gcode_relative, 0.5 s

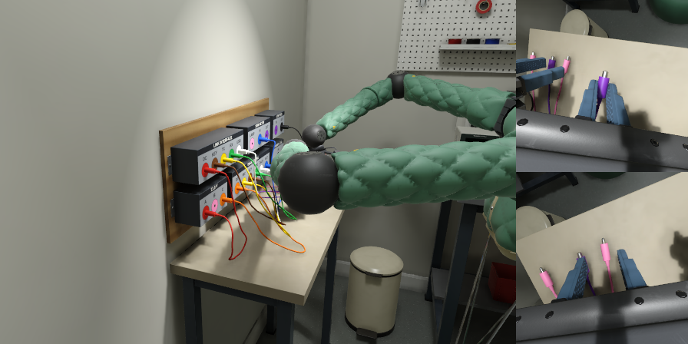R 670 -229 826, -27 4 -96, 13 99 0, 44. L 674 -99 845, -27 -48 -83, 0 87 -50, 14. Base. Camera 424 1116 1321, 34 -89 -30, -93 -36 1

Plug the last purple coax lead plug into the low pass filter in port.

T1 G91 G1 X9.9 Y-32.8 Z5.3 A0.7 B5.1 C6.7 S59.8
T2 G91 G1 X0.6 Y-0.3 Z-0.5 A0.0 B0.0 C0.0 S0.0
